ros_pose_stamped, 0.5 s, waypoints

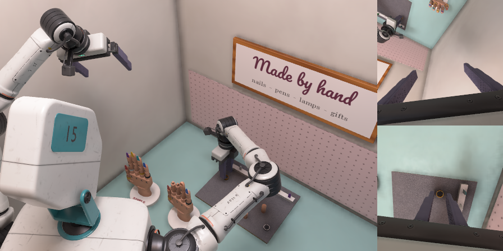R 547 -351 846, 0 0 -100, 80 -60 0, 33. L 496 15 1379, 56 -10 -82, -5 99 -15, 128. Base. Camera -338 -342 1930, 73 11 -68, 9 -99 -6
right_pose: {position: {x: 0.5469, y: -0.3514, z: 0.8458}, orientation: {x: -0.894, y: -0.449, z: 0.002, w: 0.000}}
right_gripper: {position: 0.0328}
left_pose: {position: {x: 0.4956, y: 0.0147, z: 1.3793}, orientation: {x: -0.045, y: 0.953, z: -0.064, w: 0.292}}
left_gripper: {position: 0.1280}
base: {forward: 0.0000, left: 0.0000, turn_left: 0.000}

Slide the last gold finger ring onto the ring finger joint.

right_pose: {position: {x: 0.5470, y: -0.3513, z: 0.8225}, orientation: {x: -0.891, y: -0.454, z: 0.002, w: 0.001}}
left_pose: {position: {x: 0.4957, y: 0.0154, z: 1.3791}, orientation: {x: -0.045, y: 0.953, z: -0.064, w: 0.292}}
base: {forward: -0.0002, left: 0.0001, turn_left: 0.000}
